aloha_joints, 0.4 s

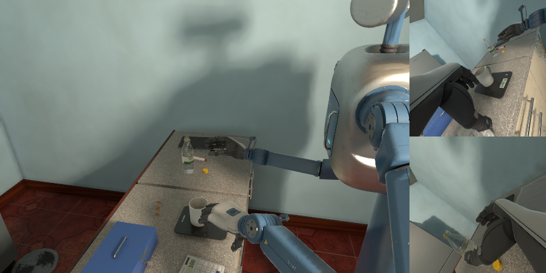R joints -16 4 11 107 125 8 -32, 678 -388 135, 93 36 -5, 36 -93 2, 95, tips 21 8 177, 30 125 178, 6 125 178, -18 125 172, -39 127 155. L joints -3 66 -34 134 26 -28 24, 501 195 126, 26 -23 -94, -70 63 -35, 107, tips 21 -2 177, 30 -131 178, 6 -131 178, -18 -132 173, -39 -134 152. Torso joints 573. Camera 371 963 903, 21 -87 -45, -97 -23 -3
[-0.056, 1.144, -0.594, 2.333, 0.450, -0.488, 0.427, 0.79, 0.021, -0.002, 0.177, 0.030, -0.131, 0.178, 0.006, -0.131, 0.178, -0.018, -0.132, 0.173, -0.039, -0.134, 0.152, -0.278, 0.063, 0.185, 1.875, 2.188, 0.142, -0.557, 0.70, 0.021, 0.008, 0.177, 0.030, 0.125, 0.178, 0.006, 0.125, 0.178, -0.018, 0.125, 0.172, -0.039, 0.127, 0.155, 0.573]

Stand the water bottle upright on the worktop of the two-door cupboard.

done
